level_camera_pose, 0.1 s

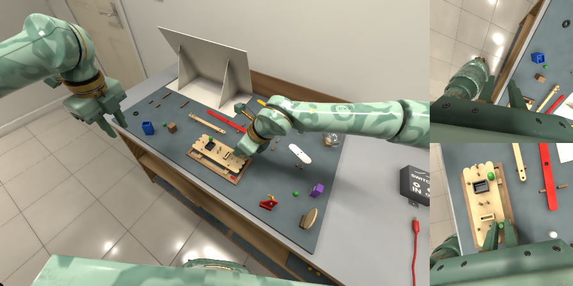R 77 443 319, -31 93 22, 58 0 82, 14. L -266 326 309, -1 100 1, 43 0 90, 30. Base. Camera 513, 0 78 62, 100 0 0
R519611330469593522558500582014 L433582327499600501543500590030 B500500500

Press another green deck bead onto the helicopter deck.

R519612330469593522558500582000
